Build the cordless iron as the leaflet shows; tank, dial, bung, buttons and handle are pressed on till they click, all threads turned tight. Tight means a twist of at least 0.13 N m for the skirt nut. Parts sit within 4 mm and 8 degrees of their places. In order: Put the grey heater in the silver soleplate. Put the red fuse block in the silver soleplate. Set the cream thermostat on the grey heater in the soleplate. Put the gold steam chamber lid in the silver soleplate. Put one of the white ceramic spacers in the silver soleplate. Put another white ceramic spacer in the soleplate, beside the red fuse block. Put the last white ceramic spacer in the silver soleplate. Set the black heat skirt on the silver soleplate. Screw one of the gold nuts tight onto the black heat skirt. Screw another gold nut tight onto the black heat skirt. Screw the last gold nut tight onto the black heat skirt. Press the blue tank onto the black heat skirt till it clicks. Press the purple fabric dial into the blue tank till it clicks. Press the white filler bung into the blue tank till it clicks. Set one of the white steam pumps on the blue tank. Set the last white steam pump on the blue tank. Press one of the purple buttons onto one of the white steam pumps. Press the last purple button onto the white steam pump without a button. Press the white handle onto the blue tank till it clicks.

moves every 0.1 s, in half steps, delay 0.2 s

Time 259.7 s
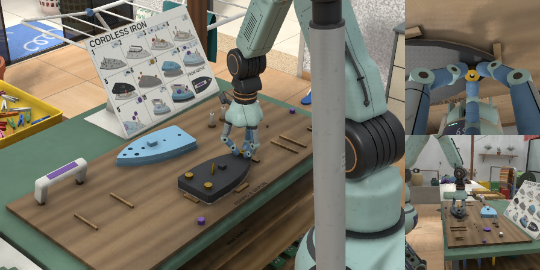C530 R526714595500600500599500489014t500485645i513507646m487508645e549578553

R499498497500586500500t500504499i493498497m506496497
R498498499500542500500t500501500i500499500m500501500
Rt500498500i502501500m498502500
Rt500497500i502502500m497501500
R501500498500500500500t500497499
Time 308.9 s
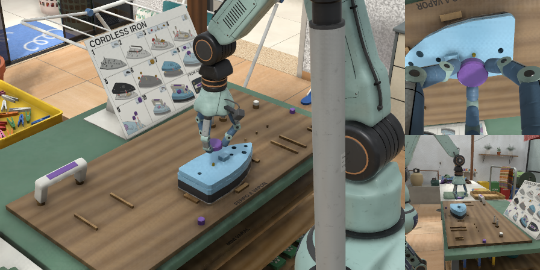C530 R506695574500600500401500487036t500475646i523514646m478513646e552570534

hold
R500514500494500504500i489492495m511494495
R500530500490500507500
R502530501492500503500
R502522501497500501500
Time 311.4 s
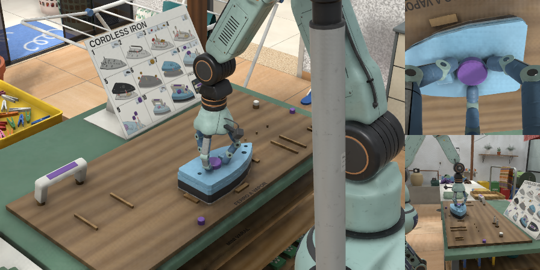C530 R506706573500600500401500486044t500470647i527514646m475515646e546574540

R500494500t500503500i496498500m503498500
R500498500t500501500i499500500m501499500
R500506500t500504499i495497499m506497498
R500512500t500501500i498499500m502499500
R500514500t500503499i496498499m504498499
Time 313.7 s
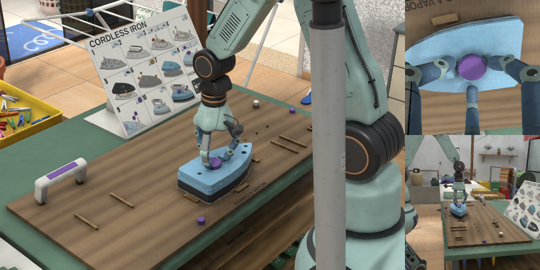C530 R506704573500600500401500487047t500468647i527516647m473515647e547573539

R500508500t500501500
R500514500
R500516500
R500512500
R503506499
hold
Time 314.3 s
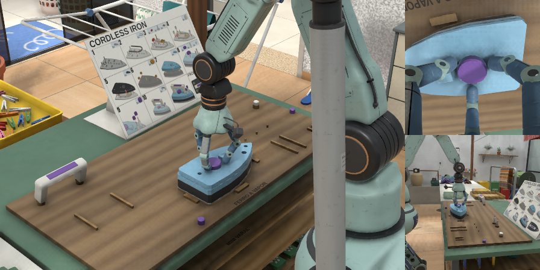C530 R506707573500600500401500487046t500469647i527516647m473515647e545574540

R500502500
Rt500504500i496497500m504498500
Rt500504499i496497499m505497499
Rt500508497i491495497m510495497
Rt500512496i487493495m514492495
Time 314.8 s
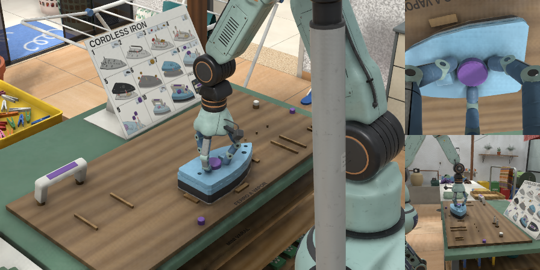C530 R506708573500600500401500487046t500469647i527515647m473515647e545574540

Rm512493495
R500498500
R500496500t500509497
R500494500
hold
hold
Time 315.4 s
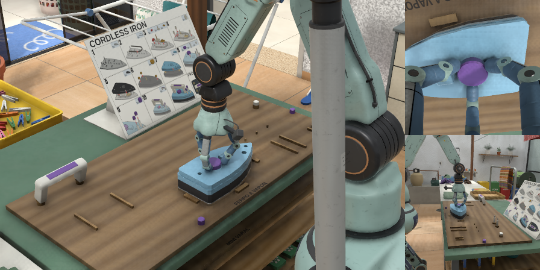C530 R506708574500600500401500487037t500474646i523513646m477513646e545574541

hold
Rt500505498i495496498m505497498
Rt500501500i499500500m500500501
Rt500498500i502501500m498501500
Rt500496500i503502500m497502500
Ri503502499m497502499
Rt500497500i502501500
Rt500498500i502501500m498501500
Rt500498500
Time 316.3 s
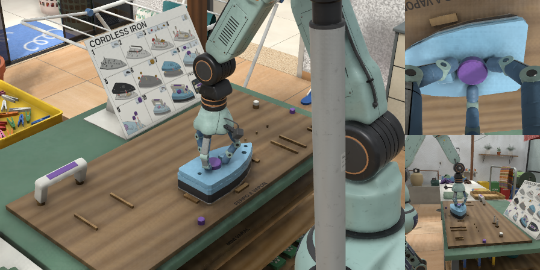C530 R506707574500600500401500487044t500470646i526515646m475515646e546574540

Rm498501500
R501498498
R501486498500504500500i501500500m499501500
R500464500500514500500i501500501
R508454521500524500500m500500501
R520456559500530500500
R530468590500534500500t500511500i490494500m509494500
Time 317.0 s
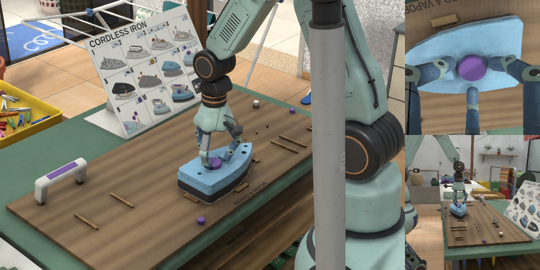C530 R506703573500600500400500491049t500467646i528516646m472517646e548573538

R533482602500536500500m510494500
R534492605500536500500t500503500i498499499m502499499
R534496605501536498500t500504499i493496498m507496498
R536500606501536498500t500503500i497499500m503498500
R536502606501536498500t500504499i494497499m505497499
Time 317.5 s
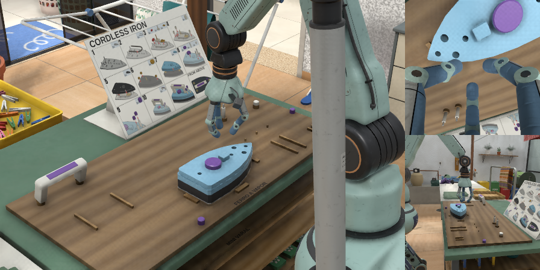C530 R515696599499600499403499526034t500475646i521512646m478513646e551575547

R534504605501536498500t500506498i492496497m507496497
R535506603503536499500t500499500i501500500m499501500
R534510605502536501500t500502500i498499500m502499500
R534510605502536501500t500504499i495497498m505497498
R536514606503536499500t500508497i490494495m510494495
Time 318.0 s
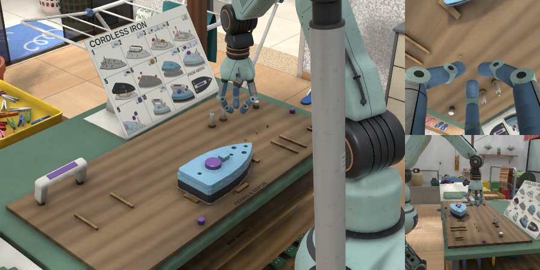C530 R524696627500600499418500557021t500480645i515509645m484509645e551584564

R535516603503536499500t500498502i504502502m497502502
R535520603501536498500
R533526602500536500500t500494503
R532532600502534501500
R532540595503536499500
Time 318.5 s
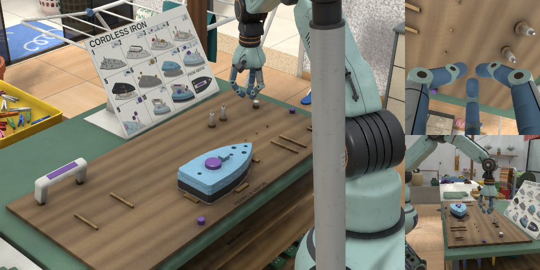C530 R533700653500600498439501579018t500482646i514508645m486508645e553597579

R526542579503532499500
R518544558502526501500
R511532535502518501500
R504516515
hold
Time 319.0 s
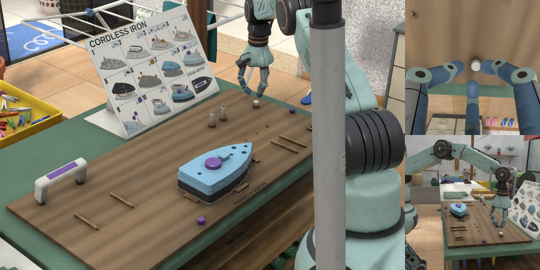C530 R540712676500600498467502594025t500479647i518510647m482510647e557624597

hold
R497514501
R497528503
R498534504
R499530502
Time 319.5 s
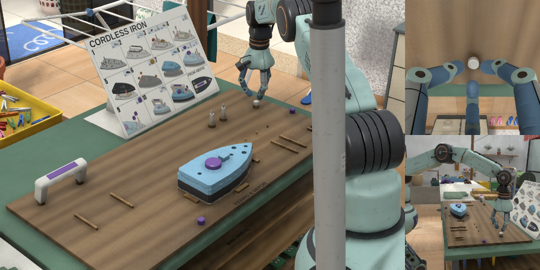C530 R540715678500600499468501595025t500479647i518510647m482510647e557626597

R500518500
hold
hold
Rt500506500i495497500m504497500
hold
